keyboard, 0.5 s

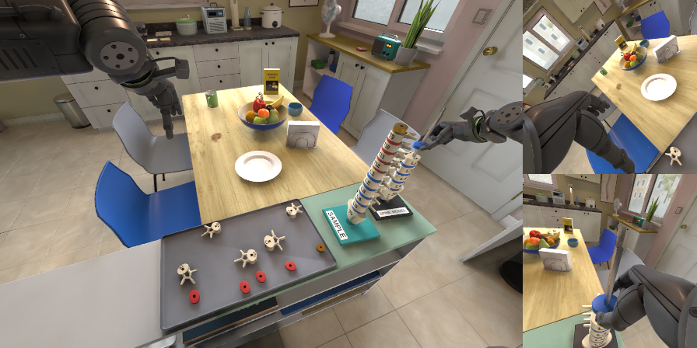R 488 371 515, -48 86 19, 38 1 92, 20, tips 12 16 104, 12 60 105, 6 37 57, -8 35 50, -18 34 46. L -189 229 398, 0 100 0, 14 0 -99, 81, tips 13 10 103, 18 -89 104, 3 -90 105, -11 -90 102, -24 -88 86. Base. Head -8 44. Camera 663, 0 70 72, 100 0 0

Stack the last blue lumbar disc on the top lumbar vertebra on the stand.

R> f22 x1 thumb 0 -6 1 index 0 7 1 ring 0 0 1
